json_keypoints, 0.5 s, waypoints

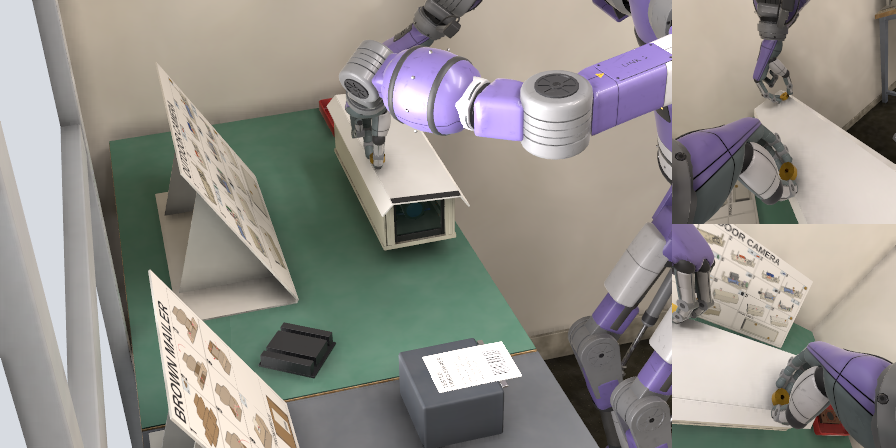R 435 -224 125, -1 0 -100, 93 -37 0, 23, tips 14 27 124, 24 66 125, 5 64 125, -10 42 56. L 528 -35 125, 0 1 -100, 14 99 1, 23, tips 16 -27 124, 24 -66 125, 6 -64 126, -11 -43 56. Base. Camera 900 1457 959, -17 -83 -53, -97 23 -6
{"right": {"points": [435.7, -224.1, 245.5, 415.0, -216.3, 125.6, 455.1, -232.2, 125.4], "thumb": [14.1, 27.0, 124.3], "index": [23.8, 65.8, 125.1], "middle": [5.5, 64.4, 125.3], "ring": [-10.2, 41.6, 55.9]}, "left": {"points": [527.3, -35.6, 244.7, 530.6, -13.6, 124.9, 524.4, -56.0, 124.6], "thumb": [15.9, -27.2, 124.3], "index": [24.0, -65.8, 125.3], "middle": [5.6, -64.1, 125.9], "ring": [-10.7, -42.7, 55.8]}, "base": [0.0, 0.0, 0.000]}

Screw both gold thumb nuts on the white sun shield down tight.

{"right": {"points": [435.0, -224.5, 245.7, 412.8, -236.9, 125.9, 455.8, -212.9, 125.6], "thumb": [14.9, 24.1, 124.3], "index": [23.7, 67.0, 125.1], "middle": [5.5, 69.2, 125.5], "ring": [-10.2, 40.4, 62.3]}, "left": {"points": [526.2, -35.5, 245.9, 508.8, -17.4, 126.0, 541.8, -53.7, 125.7], "thumb": [16.0, -25.5, 124.4], "index": [24.0, -67.6, 125.3], "middle": [6.1, -69.2, 125.4], "ring": [-10.2, -41.2, 60.9]}, "base": [0.5, 0.0, 0.000]}
